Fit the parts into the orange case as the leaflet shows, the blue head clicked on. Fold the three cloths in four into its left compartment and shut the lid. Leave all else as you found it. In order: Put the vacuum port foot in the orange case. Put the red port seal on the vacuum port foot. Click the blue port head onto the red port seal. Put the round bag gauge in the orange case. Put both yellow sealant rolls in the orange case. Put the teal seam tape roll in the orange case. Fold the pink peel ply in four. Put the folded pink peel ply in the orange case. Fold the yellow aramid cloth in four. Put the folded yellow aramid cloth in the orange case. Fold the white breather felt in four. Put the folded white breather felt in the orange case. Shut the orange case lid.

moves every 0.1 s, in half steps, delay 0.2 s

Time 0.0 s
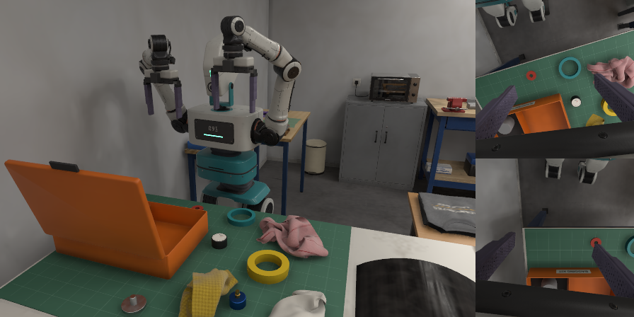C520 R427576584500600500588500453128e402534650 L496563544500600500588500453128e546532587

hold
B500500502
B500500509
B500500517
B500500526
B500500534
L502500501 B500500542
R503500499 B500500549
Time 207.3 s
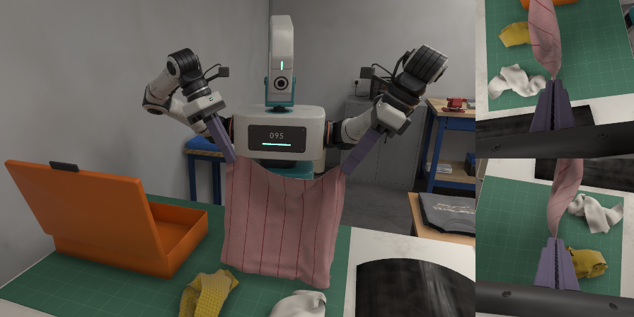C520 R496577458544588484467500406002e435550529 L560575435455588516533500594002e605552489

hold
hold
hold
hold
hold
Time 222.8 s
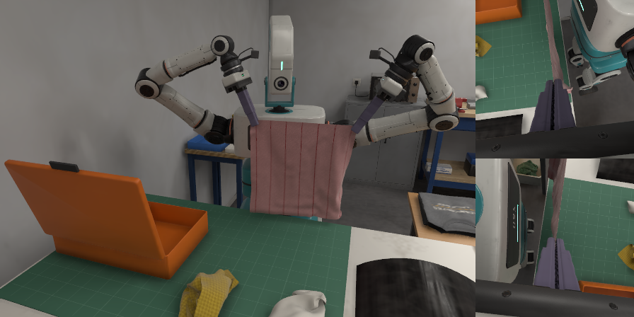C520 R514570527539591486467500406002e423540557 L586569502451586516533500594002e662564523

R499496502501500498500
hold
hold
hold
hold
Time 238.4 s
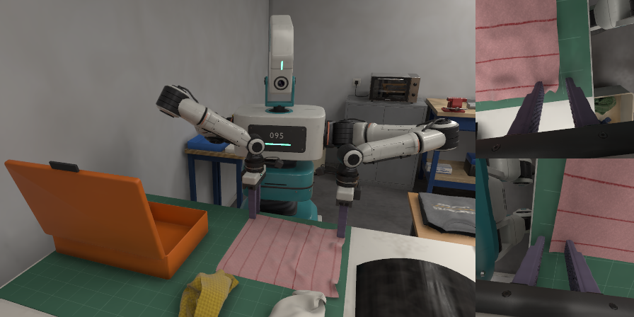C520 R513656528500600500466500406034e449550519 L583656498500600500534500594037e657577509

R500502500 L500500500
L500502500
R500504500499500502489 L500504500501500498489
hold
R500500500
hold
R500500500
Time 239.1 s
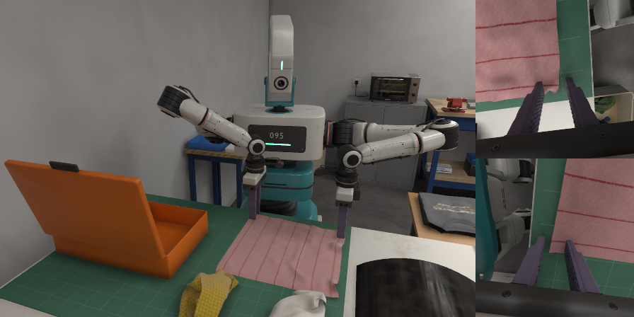C520 R513656528499600500466500406028e450550519 L583656498501600500534500594037e656576508

R500504500 L500502500
R500506500 L500506500
R500504500 L500506500
R500506500 L500508500
hold
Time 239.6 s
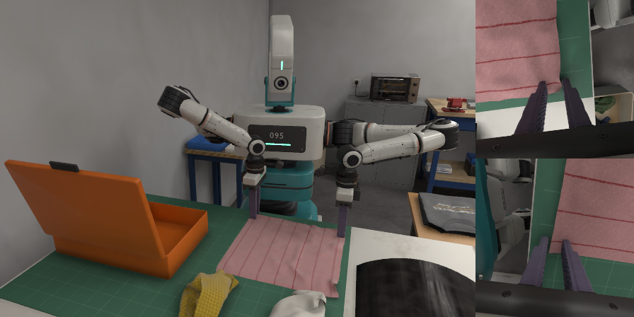C520 R513657528499600500466500406023e450550519 L583657498501600500534500594025e656577508

R500504500 L500506500
hold
R500504500501500498490 L500506500500500500490
hold
hold
L501504503503500499497
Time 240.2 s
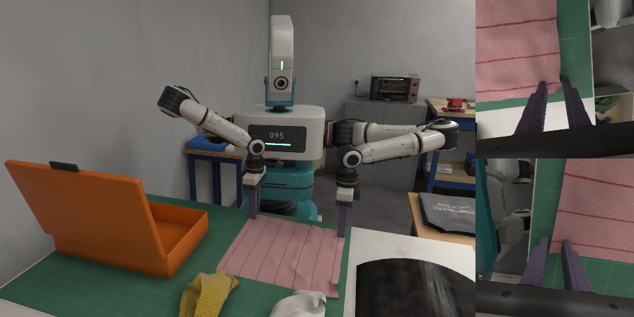C520 R513657528500600499466499406023e450550519 L583657498500600499533501594024e656577508

L501506503
hold
R499504502502500501493 L501506503502502501493
R501504503502500501493 L501506503502502501493
hold
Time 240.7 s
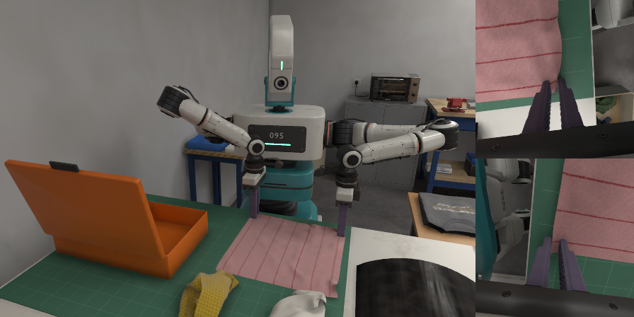C520 R513657528500600499466499406004e450550519 L583657498500600499534501594006e656577508

hold
L502508501
R499506502
L502506501
R499504502
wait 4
R499506502 L502508501
hold
L502506501
R499504502
hold
hold
L502508501
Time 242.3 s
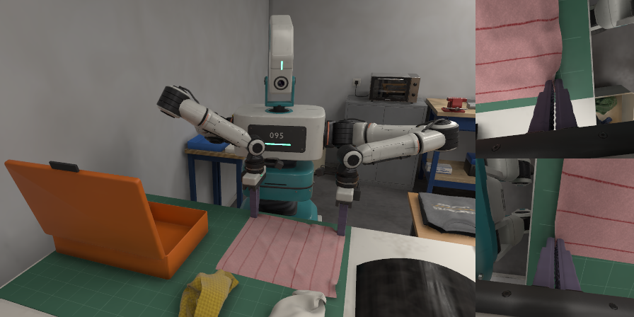C520 R513657528500600499466499406003e450550519 L583657498500600500534500594004e656577508

R499506502
L502506501
hold
R499504502
L502508501
hold
L502506501
R499506502
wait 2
R499504502 L502508501
hold
R500506500502500501495
L502506501
hold
R499504502
L502508501
hold
R500506500
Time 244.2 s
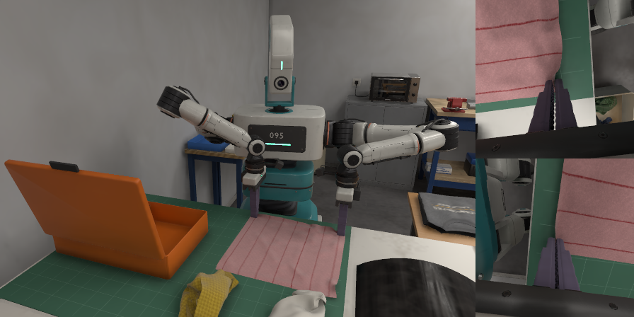C520 R513657528500600500466500406001e450550519 L583657498500600500534500594004e656577508

L502506501
hold
hold
R500504500 L502508501
hold
hold
L502506501
R500506500
hold
R500504500 L502508501
hold
hold
R500506500
L502506501
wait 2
R500494500501498498500 L500494500
R499480497 L499482497502498501500
R496466492499500497500 L498466495501498503495
R496456488499500496500 L497456490501500503500
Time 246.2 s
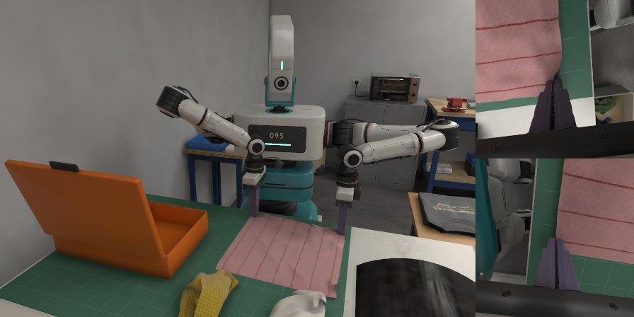C520 R513656528501600500467500406001e449550519 L583656498500600500534500594003e656577508

R495456485499500496500 L494458487501500503500
R493460483499500497500 L493460485503500503500
R491464478499500497500 L492462480503500503500
R490464473 L493464476501500504500
R490466469 L488466473501500504500
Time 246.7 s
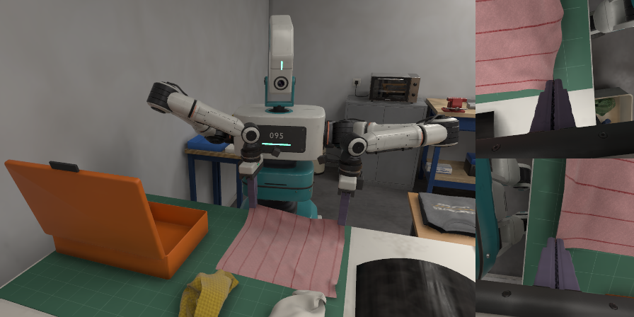C520 R512644524504600499467500406001e440548526 L581644495497600502533499594002e657574510

R489468466499500497500 L490468469502500505500
R486470461 L489470464
R485472459e485500514 L487474464501500504500e487484489
R487478459e488498511 L485478463
R489482460499500497500 L488482462501500504500
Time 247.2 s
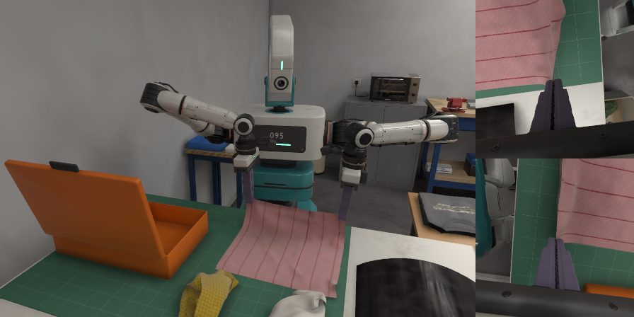C520 R508635515506600498467501406001e433549531 L578635486493600504534499594002e655571508

R487484459 L488484462
R485486459 L486486461501500503500
R486488457 L485490459
R484490456498500499500 L485490459499500502500
R484492456 L485492459499500504500
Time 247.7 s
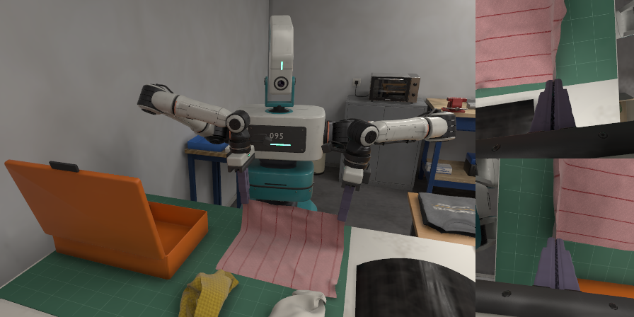C520 R504630504507600498467501406001e430550532 L575630476490599505534499594002e650569504

R484494454 L486494457
R484496454 L486496457499500502500e476490483
R484500454 L486500457
R484504454498500499500e503506492 L485504459499498502500
R484508454e505506491 L485508459501498503500
